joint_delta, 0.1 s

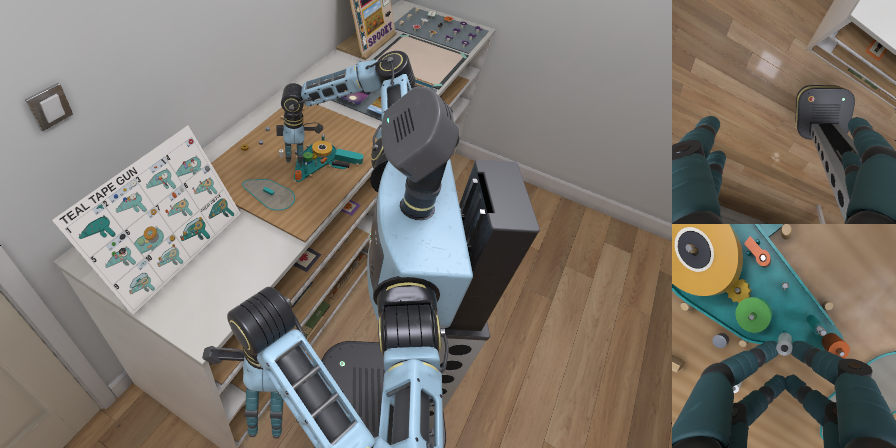R joints 24 106 -47 101 -79 66 81, 345 -538 55, 0 0 -100, -13 99 0, 9, tips 18 -12 131, 19 13 131, -19 7 131, -19 -5 131. L joints 169 85 -131 127 -62 115 -44, 302 329 297, 0 0 -100, 0 -100 0, 112, tips 19 66 131, 19 -66 131, -19 -66 131, -19 66 131. Torso joints 647. Base. Camera 227 640 1064, -2 -66 -75, -100 -3 6

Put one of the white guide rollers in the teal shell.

R495493495496494491501491t500505498i500494498m500494498r500505498 B500500500
